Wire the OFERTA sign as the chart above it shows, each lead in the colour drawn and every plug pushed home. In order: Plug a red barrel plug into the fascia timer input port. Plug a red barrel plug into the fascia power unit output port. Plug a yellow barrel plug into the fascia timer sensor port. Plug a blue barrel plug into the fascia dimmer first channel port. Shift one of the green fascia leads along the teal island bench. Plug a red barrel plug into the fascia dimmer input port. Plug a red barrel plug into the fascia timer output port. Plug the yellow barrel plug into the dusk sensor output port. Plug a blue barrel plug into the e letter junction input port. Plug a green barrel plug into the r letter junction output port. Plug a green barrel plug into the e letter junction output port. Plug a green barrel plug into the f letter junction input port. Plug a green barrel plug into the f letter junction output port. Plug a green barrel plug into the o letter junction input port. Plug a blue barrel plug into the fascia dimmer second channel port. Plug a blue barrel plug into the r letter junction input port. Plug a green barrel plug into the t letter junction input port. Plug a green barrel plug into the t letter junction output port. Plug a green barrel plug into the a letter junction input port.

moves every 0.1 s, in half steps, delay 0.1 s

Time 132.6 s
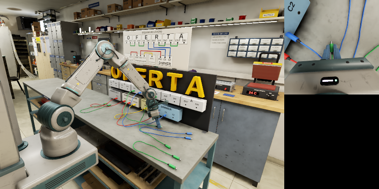C517 R531624475531595498497499400012e449507460

R465414493e439452474
R450406493500500500500e425446470
R440406496
R431412503
R426420510
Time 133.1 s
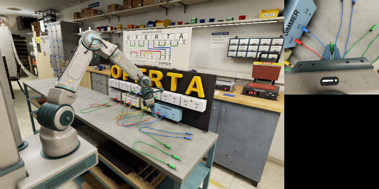C517 R520602474532595498497499400012e431493451

R418428523
R415434533
R411444542
R412452551500496500500
R413460561500488500500
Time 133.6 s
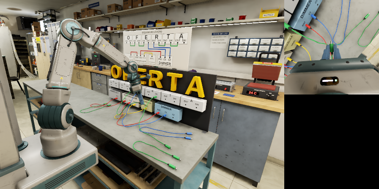C517 R499585481532595498497499400012e414485440

R412464565500480498500
R414468569500472498500
R415472573500468498500
R419476578500464498500
R420482582501464496500
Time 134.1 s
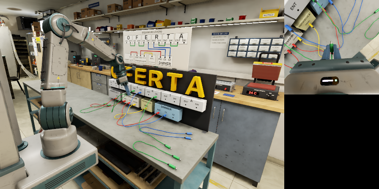C517 R477576499534594505518499402012e408483433

R430490587501464496500
R442498597503464496500e476516541
R459510605502462498500
R471520611502462498500
R481524612502464498500
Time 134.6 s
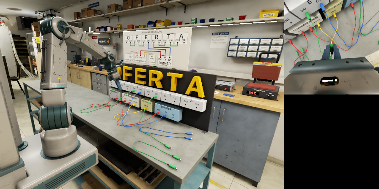C517 R463576523533593516548498413012e404487444

R482526615505464497500
R483524613505466497500
R487526609504468499500
R507532594502478498500
R528536573502486498500
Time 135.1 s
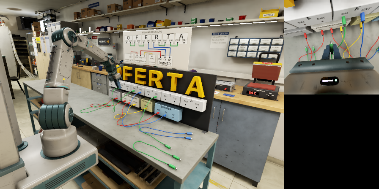C517 R458583551528592527572499430012e407498462

R537530552
R534518535
R522508519502500500500
hold
hold
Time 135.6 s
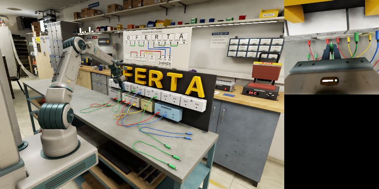C517 R465589561527592528574499433012e412504470

hold
hold
hold
hold
hold
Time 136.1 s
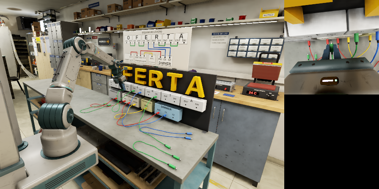C517 R465588561527592529574499433012e412504470

hold
R510500503
R517500508
R519500511
R515500512
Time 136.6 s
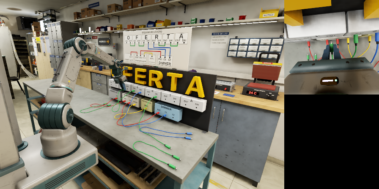C517 R467588562527592529574499433012e413505471

R511500512
R512502514
R516500516
R517500521
R516500518
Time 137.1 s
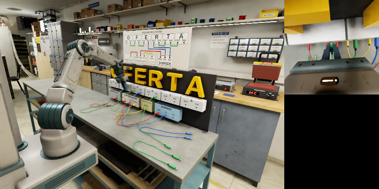C517 R470588564526592527574499433012e416508474

R510500514
R502498502
R495500495
hold
R495498495
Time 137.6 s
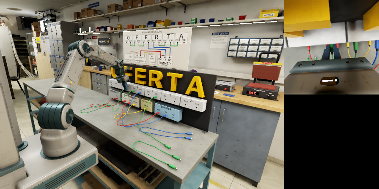C517 R471589565527592529574499433012e415507473

hold
hold
R502498500
R503498505500500500519
R500498502
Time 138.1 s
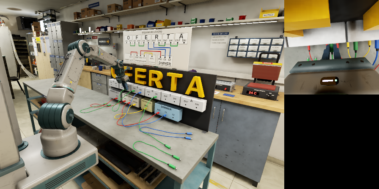C517 R471589565527592529574499433013e416508474

R495498495
R495500491
R497496494
R495484493
R485470490
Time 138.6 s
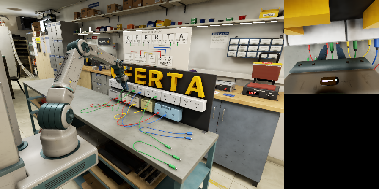C517 R470588564527592529574499433031e415506472

R462466485
R439480486500502498500
R418512493500504498500
R409544500500504498500
R409562504502504498500
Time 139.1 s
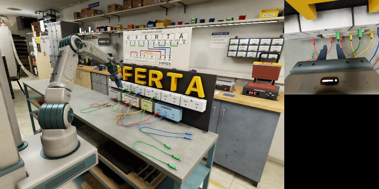C517 R454587562529591529573499432031e405503468

R406566505502506498500e434518511
R406564505502506498500e429524515
R408564506502504498500
R426566506
R447566507500502498500
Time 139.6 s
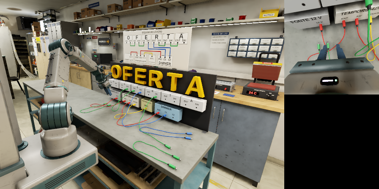C517 R432603563532590530570499429031e389508471

R474558511
R491546509500502500500
R503524505
hold
hold
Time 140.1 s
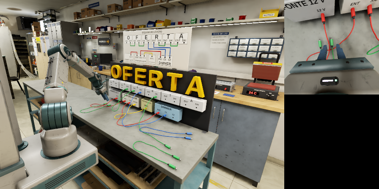C517 R429613565532590529569499428031e386514476

hold
R500500500
R505502497500498502484
R511506491498498502500
R517512490497498504500
R519522495495498503500
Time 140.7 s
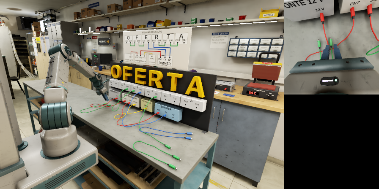C517 R430614564531591529570499429015e389513476

R516528500
R512532504498500502500
R507528505
R507524505
R505520505
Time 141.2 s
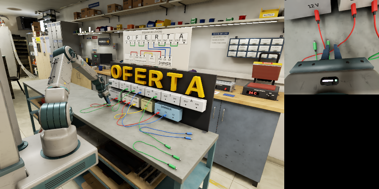C517 R433621564529592527570499429015e392517479

R503514505
R497508508
R486504514
R482502516500500500516
hold
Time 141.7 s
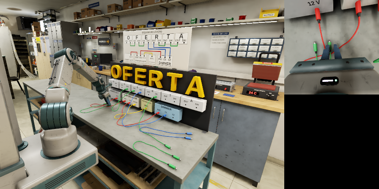C517 R432623567529592527571499429030e391520481

hold
R502498500
R502506502
R505518505
R505522505
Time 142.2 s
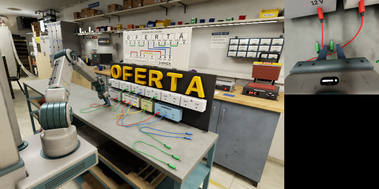C517 R432625568529592527570499429031e391521482

R503514505
hold
hold
R500500498500500500491
hold
hold
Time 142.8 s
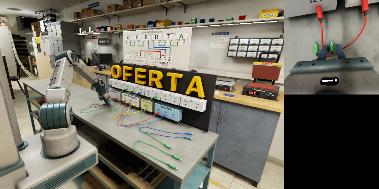C517 R432627568529592527570499429022e391522483

hold
R500500500500500500479
hold
hold
R502500500
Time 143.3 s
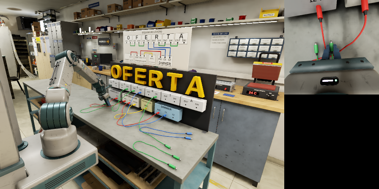C517 R432626568529592527570499429012e391522483

hold
hold
R500500500
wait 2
R501484496
R501464492
R500436484502498500500
R501418476
R504402472500498498500
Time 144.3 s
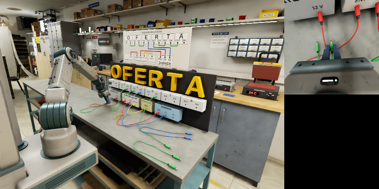C517 R432616566529591529571499430012e392515478

R509398475500496498500
R519398482500496498500
R531402492502496498500
R550412507502496498500
R566428521
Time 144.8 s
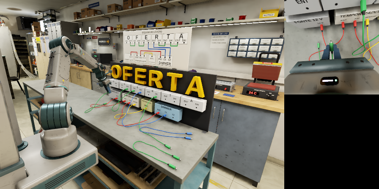C517 R438591562530590531574499432012e396503467

R570464536500498498500
R560498547
R543516542
R530514532
R514504516
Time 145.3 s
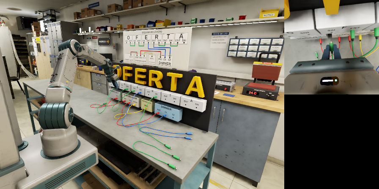C517 R452588572530590531574498433012e404508474

hold
R500500500
hold
hold
R510500503
R517500508498500502500
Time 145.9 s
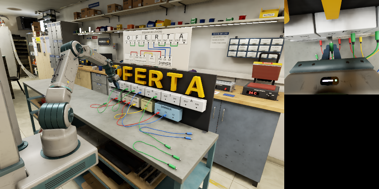C517 R452588572530590531574499433012e405509475

R519500511
R515500512
R510498514
R512500514
R516502518
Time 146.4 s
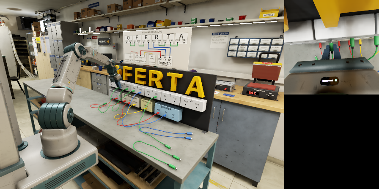C517 R456588575529591530574498433012e408512478

R517502521
R518502519
R510502514
R503500505
R496500497
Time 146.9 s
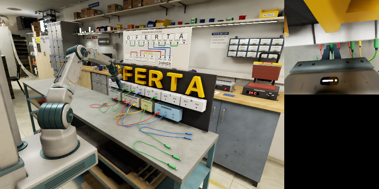C517 R457588576529591529574498433012e410514479

hold
R497500495502500500500
hold
hold
R499500496498500500518
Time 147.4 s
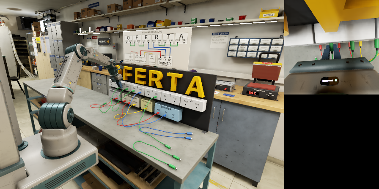C517 R457588576529590531574499433012e409513478

R496500497
hold
hold
R500496498
R497482494
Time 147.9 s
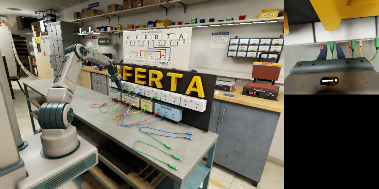C517 R457589576529591530574498433030e409513478

R487468488
R464470485502496500500e473476476
R438486483500492500500
R416518493500486500500
R411546502500484500500
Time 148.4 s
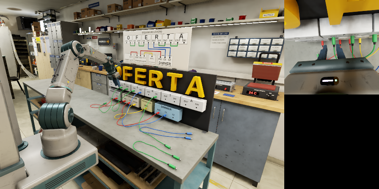C517 R448584573528591532577499436030e402508473

R408568506500482500500
R410572506500482498500
R413576504500482498500
R425582506502482500500
R444586509502486500500
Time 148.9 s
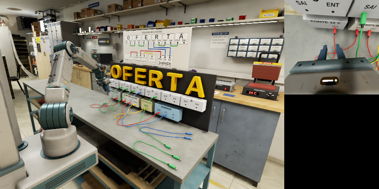C517 R425601575524590536586498449030e394511475

R466580512500490500500
R485566510
R497546510
R501524504
R502508502
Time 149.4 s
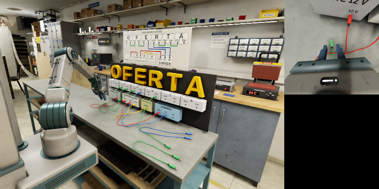C517 R419617577521590537589498454030e392518481

hold
hold
R501514504
R505528509
R507536511
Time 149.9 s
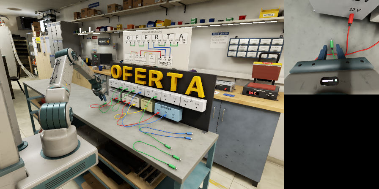C517 R420620578521590538589498454030e393520482

R507534511500500502500
R503526506
R503520505
R502510502
hold
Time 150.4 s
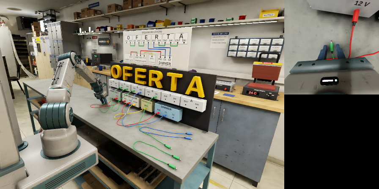C517 R421627580520590538589499454030e394525485

hold
R500500500500500500491
hold
hold
hold
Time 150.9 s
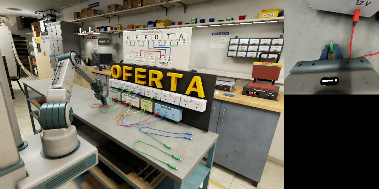C517 R421627580520590538589499454021e394525485

R500498498500500500479
hold
hold
hold
R500498500
R500484498
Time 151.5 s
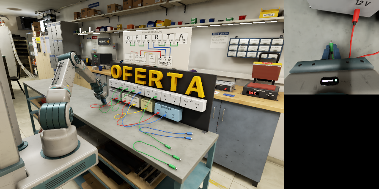C517 R421627580520590537589499454012e394524485

R499464494
R500438486500504500500
R499416480500508500500
R502404474500514500500
R504398470500516500500
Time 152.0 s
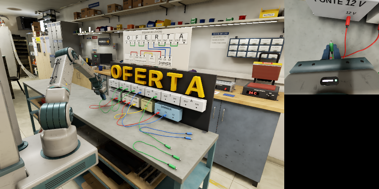C517 R421611576522590537586499449012e392515478

R513398478500518500500
R523398491500520500500
R541410514500520498500
R552428533498518498500
R558466548498512500500
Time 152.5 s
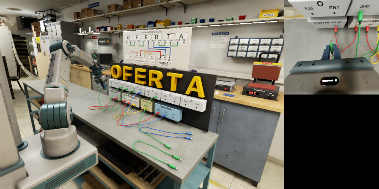C517 R428587576529590533577499436012e393510474

R555500552500508500500
R542516544502504500500
R528514532
R516506516
hold
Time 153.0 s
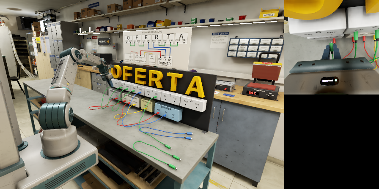C517 R437588586530590532574499433012e400519482

hold
hold
R500500500
hold
hold
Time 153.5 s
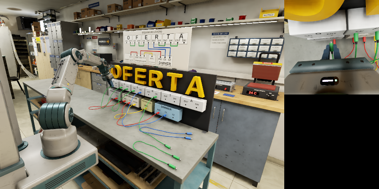C517 R438588586530590532575499433012e400519482

hold
R510500503498500502500
R517500508
R521500511498500502500
R513498512
